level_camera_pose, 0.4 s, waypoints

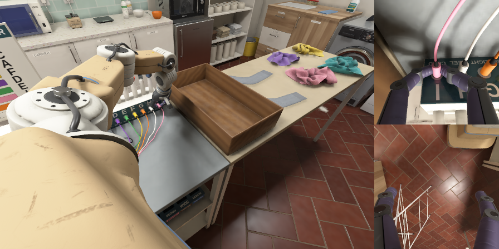R 495 338 -186, 0 100 0, -57 0 82, 126, tips 0 -74 146, 0 74 147. L -142 545 699, -26 89 38, -83 0 -56, 7, tips 0 12 145, 0 -12 145. Base. Head 55 44. Camera 590, 0 70 72, 100 0 0
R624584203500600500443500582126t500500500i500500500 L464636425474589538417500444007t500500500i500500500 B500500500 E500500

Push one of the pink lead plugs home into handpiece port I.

L465636425475589538417500444015t500504500i500497500 E499500
